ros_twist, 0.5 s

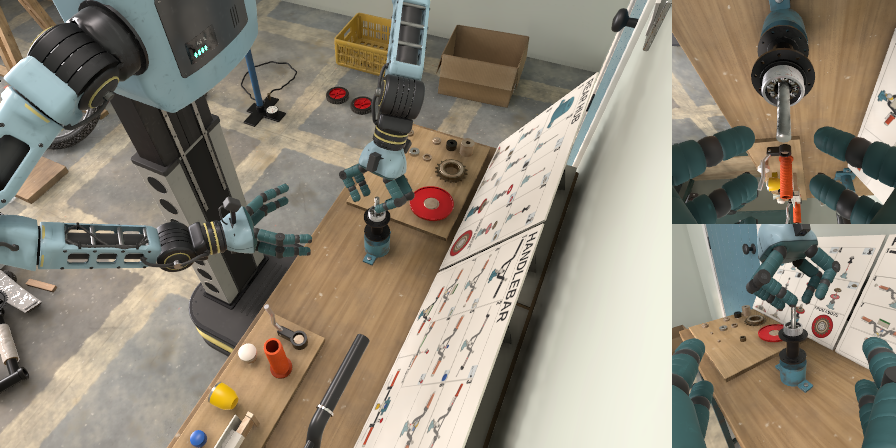R 320 -134 173, 63 76 -17, 77 -64 -1, 112, tips 19 -66 131, 19 66 131, -19 66 131, -19 -66 131. L 437 -37 165, -6 -43 -90, 99 -14 1, 36, tips 19 26 110, 19 -26 110, -19 -26 110, -19 26 110. Base. Camera 706 -572 905, -33 51 -80, 88 48 -7

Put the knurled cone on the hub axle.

right_twist: {linear: {x: 0.000, y: 0.000, z: 0.000}, angular: {x: 0.00, y: 0.00, z: 0.00}}
right_gripper: {position: 0.112}
right_thumb: {thumb_x: 0.000, thumb_y: 0.000, thumb_z: 0.000}
right_index: {index_x: 0.000, index_y: 0.000, index_z: 0.000}
right_middle: {middle_x: 0.000, middle_y: 0.000, middle_z: 0.000}
right_ring: {ring_x: 0.000, ring_y: 0.000, ring_z: 0.000}
left_twist: {linear: {x: 0.021, y: 0.233, z: -0.031}, angular: {x: 0.25, y: -0.07, z: -0.36}}
left_gripper: {position: 0.036}
left_thumb: {thumb_x: 0.000, thumb_y: 0.000, thumb_z: 0.000}
left_index: {index_x: 0.000, index_y: 0.000, index_z: 0.000}
left_middle: {middle_x: 0.000, middle_y: 0.000, middle_z: 0.000}
left_ring: {ring_x: 0.000, ring_y: 0.000, ring_z: 0.000}
cmd_vel: {linear: {x: 0.000, y: 0.000}, angular: {z: 0.000}}
